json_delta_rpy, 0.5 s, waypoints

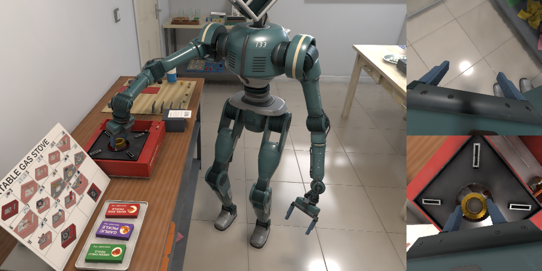R 597 -345 907, -2 -31 -95, -100 4 0, 54. L 224 370 467, 51 -17 -84, -35 -94 -2, 110. Base. Camera 1327 548 1618, -71 -46 -53, -54 84 -1

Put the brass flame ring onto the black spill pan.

{"right": {"position": {"x": 0.8, "y": -2.3, "z": -2.4}, "rotation": {"roll": -2.2, "pitch": -0.2, "yaw": 0.0}, "grip": 0.40}, "left": {"position": {"x": -0.2, "y": -0.2, "z": 0.0}}, "base": {"forward": -0.2, "left": -0.2, "turn_left": 0.0}}
